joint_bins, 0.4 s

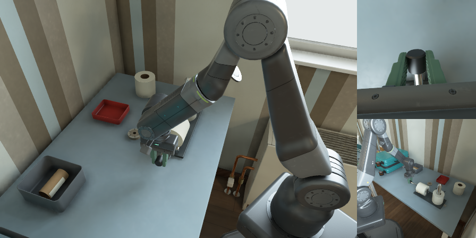R joints -33 40 98 1 42 91, 461 194 830, 0 1 -100, 86 52 0, 26. Torso joints 414. Camera 16 535 1530, 54 -51 -67, -66 -75 4

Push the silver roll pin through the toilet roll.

148 130 123 128 131 108 32 128
